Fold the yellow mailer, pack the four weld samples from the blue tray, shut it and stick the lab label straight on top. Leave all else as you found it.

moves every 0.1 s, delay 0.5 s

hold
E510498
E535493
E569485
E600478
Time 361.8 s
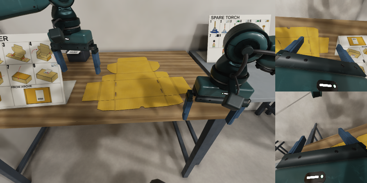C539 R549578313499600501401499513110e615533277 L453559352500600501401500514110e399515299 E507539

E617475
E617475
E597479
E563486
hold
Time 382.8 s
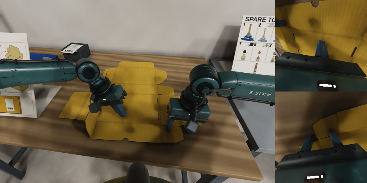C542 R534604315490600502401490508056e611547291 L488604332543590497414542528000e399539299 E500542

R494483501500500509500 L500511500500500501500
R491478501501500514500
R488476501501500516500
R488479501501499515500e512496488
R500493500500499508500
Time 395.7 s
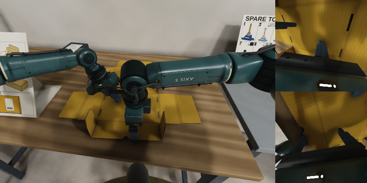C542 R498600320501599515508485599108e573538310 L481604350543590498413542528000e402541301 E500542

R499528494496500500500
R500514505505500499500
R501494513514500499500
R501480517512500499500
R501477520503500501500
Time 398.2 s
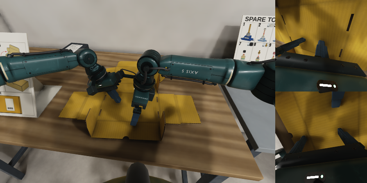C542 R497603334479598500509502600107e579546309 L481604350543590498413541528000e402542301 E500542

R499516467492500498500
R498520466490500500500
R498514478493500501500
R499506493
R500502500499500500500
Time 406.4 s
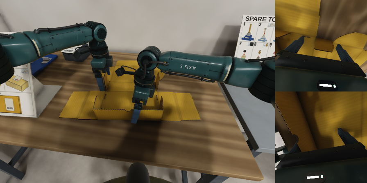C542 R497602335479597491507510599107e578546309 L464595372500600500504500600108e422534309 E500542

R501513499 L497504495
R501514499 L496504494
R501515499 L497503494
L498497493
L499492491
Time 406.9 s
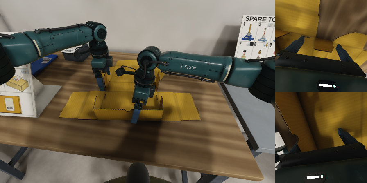C542 R497602335479597491507510599107e578546309 L464595372500600500504500600108e423534309 E500542

L500488486
L499487481497500500500
L499488475495500501500
L499490471492501501500
L499493468489501501500
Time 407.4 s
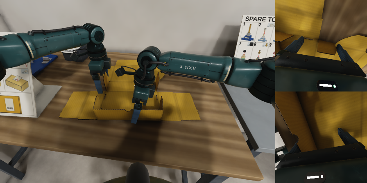C542 R497602335478597492507510599107e578546309 L463595369500600501504499600109e418534308 E500542

L498497467488500501500e492494495
L498503469
L498508474
L498511482499501500500
L499513489503501500500
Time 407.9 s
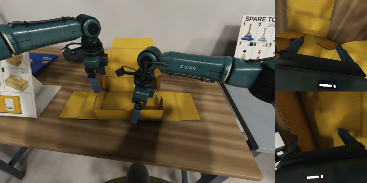C542 R497603335478597492507510599107e578546309 L462586359500600498504502600109e410529304 E500542

L499514494505500500500
L500514497504500500500
L499515499501500500500
R501511499495499500500 L499518500
R501493501502498498500 L499519500
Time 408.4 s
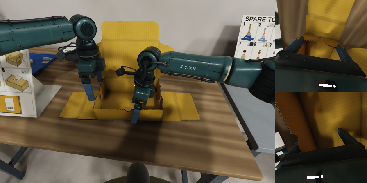C542 R497602335478597492507509599107e578546309 L462586346500600494504506600108e403528301 E500542

R502472503508497496500
R501452504507498497500
R500451502502499499500
R499470501500499500500
R499491501
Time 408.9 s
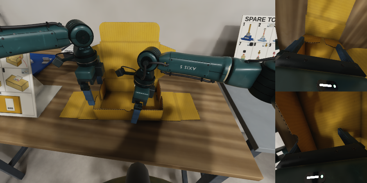C542 R497603335479597493507509599108e578545310 L462587345501600501504499600107e401528299 E500542

hold
R500501502
hold
hold
hold
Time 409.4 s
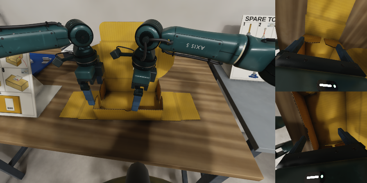C542 R498584335483598502504499600108e578535309 L462587345501600501504499600107e401528299 E500542

hold
R499502502
hold
R500503502
R500502502
hold
R502500502500498500460 L499519499499500501496
R517495502502487500460
R534491503503476499460e529494490 L500518499
R545492504504468499460
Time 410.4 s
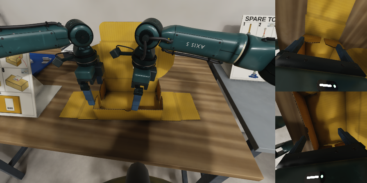C542 R498584336482598501504499600108e578535309 L462587345501600501504499600107e401528299 E500542

R548496505505464498460
R550499506505463498460
R550500506505463498460
R550505505504463497460
R550509505503463496460
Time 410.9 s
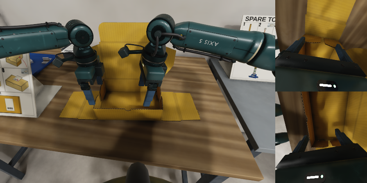C542 R510581336483599501474495596081e587534306 L462587345501600501504499600103e401528299 E500542

R549513506502463494460
R549516507502463493464
R547518506502464493500
R545521505501468494500e517504484
R534532504501480496500e514507486
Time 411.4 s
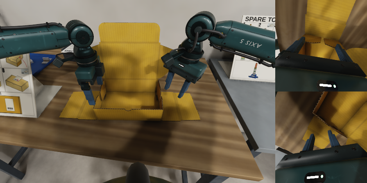C542 R536582338488599500419490558036e604537296 L462587345501600501504499600103e401528299 E500542

R521539503
R510529501
hold
hold
hold
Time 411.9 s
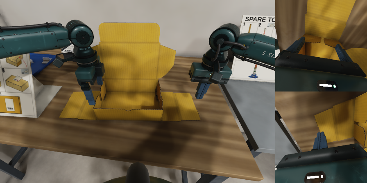C542 R559590341499600500400499507000e612539289 L462587345501600501504499600103e401528299 E500542

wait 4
R501508504500499500500
R502515507500498500500
R502518508
R502516507499499500500
R501511504
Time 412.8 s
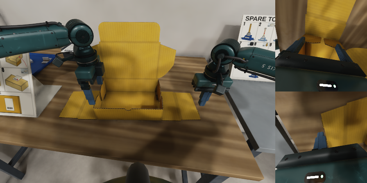C542 R563599341500600500400500505000e615542286 L462587345501600500504499600103e401528299 E500542

hold
hold
R498505503
R494504503
R491504503
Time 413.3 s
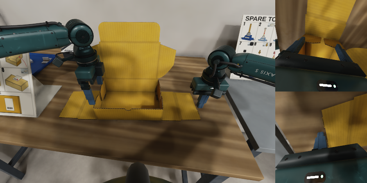C542 R564605343499600500400499502000e614545288 L462587345502600500504500600103e401528299 E500542

R490503502
R493499501500499503500
R495495501500499507500
R493489501500500512500
R491484501500500516500
R487481501500499518500
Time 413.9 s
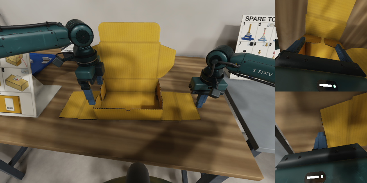C542 R562605343500600500400500503000e613545289 L462587345501600500504500600103e401528299 E500542

R483481501501499518500
R479484501500500516500
R480488501500499513500
R499498500500499503500
R522509500500500493500
